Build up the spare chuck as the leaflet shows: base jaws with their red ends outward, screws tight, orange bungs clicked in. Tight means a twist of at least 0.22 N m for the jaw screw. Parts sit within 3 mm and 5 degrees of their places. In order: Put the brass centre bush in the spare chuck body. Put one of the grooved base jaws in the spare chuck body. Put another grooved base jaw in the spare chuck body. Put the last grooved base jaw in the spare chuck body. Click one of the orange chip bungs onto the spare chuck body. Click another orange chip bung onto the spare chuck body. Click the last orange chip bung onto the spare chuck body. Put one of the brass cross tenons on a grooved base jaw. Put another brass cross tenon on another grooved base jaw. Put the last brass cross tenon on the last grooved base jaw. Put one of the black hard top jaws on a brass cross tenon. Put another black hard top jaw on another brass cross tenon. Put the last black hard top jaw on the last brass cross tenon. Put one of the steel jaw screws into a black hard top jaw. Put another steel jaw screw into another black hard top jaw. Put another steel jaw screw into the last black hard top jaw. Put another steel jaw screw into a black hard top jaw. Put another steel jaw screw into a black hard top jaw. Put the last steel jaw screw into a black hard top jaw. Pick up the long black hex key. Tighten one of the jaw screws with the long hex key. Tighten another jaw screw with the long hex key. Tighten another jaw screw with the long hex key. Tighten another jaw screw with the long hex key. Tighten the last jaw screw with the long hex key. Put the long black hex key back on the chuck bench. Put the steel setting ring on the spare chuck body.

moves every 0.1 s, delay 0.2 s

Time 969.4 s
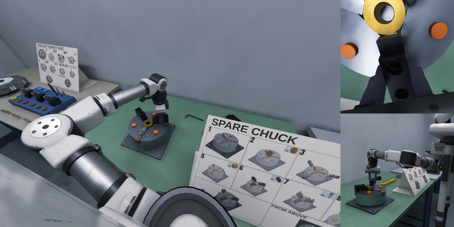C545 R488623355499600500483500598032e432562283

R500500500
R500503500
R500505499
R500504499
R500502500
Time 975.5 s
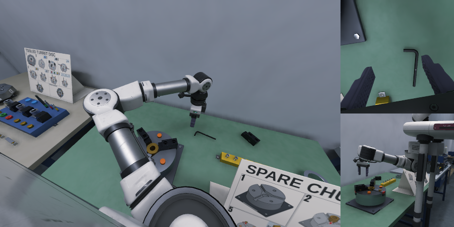C545 R537620350500600500530500595072e453559308

R569512492500518500500
R569513492500518499500
R569513492500517499500
R569513492501516499500
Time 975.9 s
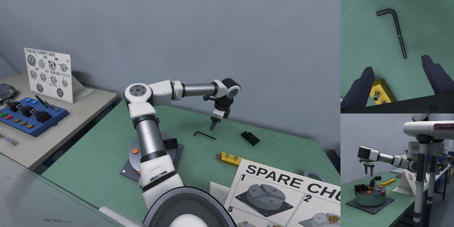C545 R565625347499600500554501584072e475562322

R570513492501516499500
R569513492500516499500
R569513492500516500500
R568513491501516500500
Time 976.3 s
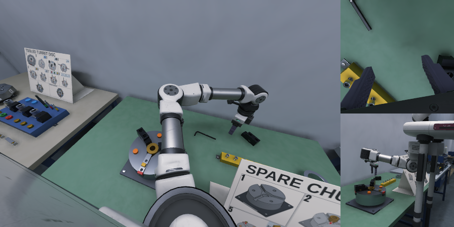C545 R594631343500600500572500569072e501566329

R564513491501514499500
R551511493500511499500
R535507496500507499500
R517503499501504499500
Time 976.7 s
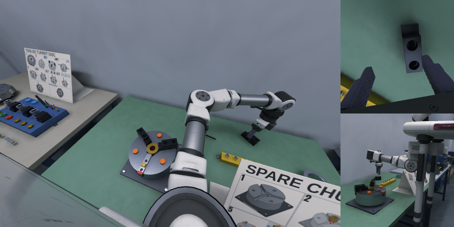C545 R621636340499600500585501552072e528571328

R505501500
R500500501
hold
R499500501500500500480
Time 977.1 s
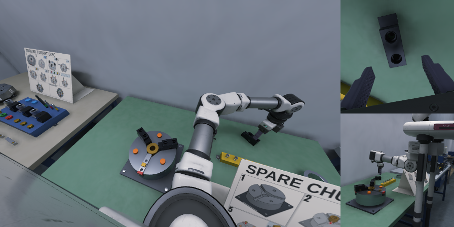C545 R628638339500600500588500547072e538574325

R497504505
R494509510
R492515514500501500500
R492518513
R495519508
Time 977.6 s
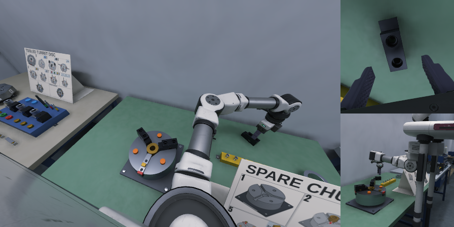C545 R627639341500600500588500547070e537574326

R498518503
R500517500
R500516500
R500513500
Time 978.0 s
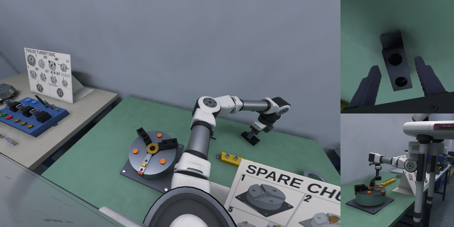C545 R624647344500600500588500547052e536578326

R500510500
hold
hold
hold
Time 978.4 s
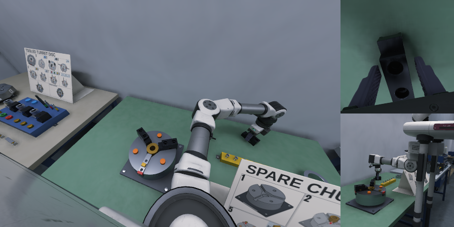C545 R624653344500600500589500547052e536581326

R500500500500500500460
R500500500500500500460
R500500500500500500460
hold
R500500500500500500460
R500500500500500500465
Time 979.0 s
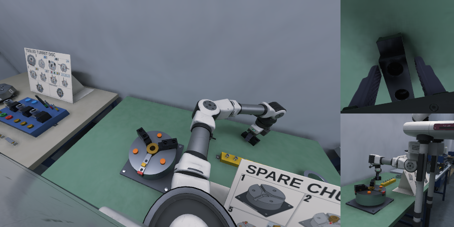C545 R624653344500600500589500547050e536581326

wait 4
R500497500
R500494500
R500484500
R500473500
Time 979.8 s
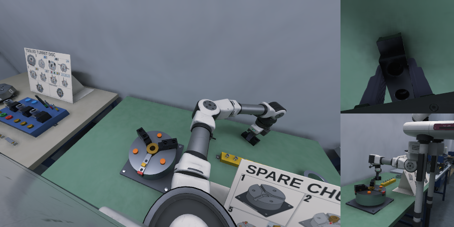C545 R624653344500600500589500547032e536581326

R500464500
R500460499
R500466499
R500476499
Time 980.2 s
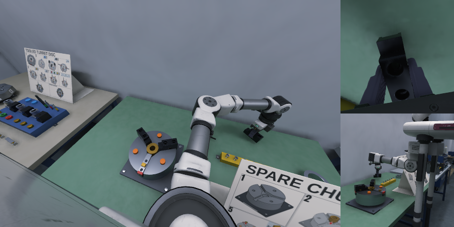C545 R624642344500600500588500547032e535577326

R499489500
hold
R500498500
hold
